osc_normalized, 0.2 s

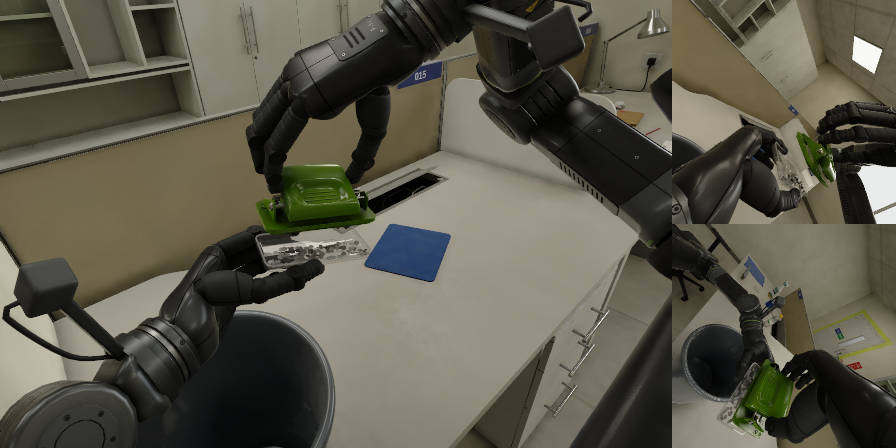R 355 71 489, 38 2 -92, 32 94 16, 61, tips 16 11 125, 21 88 125, 4 86 125, -12 80 122, -28 82 109. L 357 103 413, -29 -96 1, -96 29 5, 46, tips 15 -16 124, 21 -83 126, 4 -72 125, -12 -72 122, -27 -74 109. Camera 87 260 633, 68 -52 -52, -64 -77 -6

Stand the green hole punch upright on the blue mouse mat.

[0.000, 0.000, 0.000, 0.000, 0.000, 0.000, 0.04, 0.000, 0.000, 0.000, 0.000, 0.000, 0.000, 0.000, 0.000, 0.000, 0.000, 0.000, 0.000, 0.000, 0.000, 0.000, 0.000, -0.002, 0.003, 0.000, 0.000, 0.000, 0.35, 0.000, 0.000, 0.000, 0.000, 0.000, 0.000, 0.000, 0.000, 0.000, 0.000, 0.000, 0.000, 0.000, 0.000, 0.000]
